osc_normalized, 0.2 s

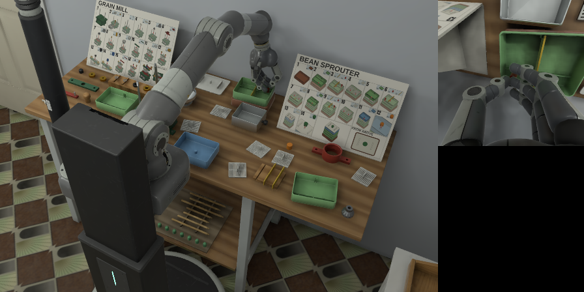R 818 -58 91, 8 -21 -97, -10 97 -22, 0, tips 0 -12 176, 30 5 178, 0 6 176, -30 8 177. Base. Camera -669 -621 1282, 63 33 -70, 48 -88 2

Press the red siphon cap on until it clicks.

[0.000, 0.000, 0.007, 0.000, 0.000, 0.000, 1.00, 0.000, -0.008, 0.001, 0.000, 0.000, 0.000, 0.000, 0.006, 0.004, 0.000, 0.000, 0.000, 0.000, 0.000, 0.000]
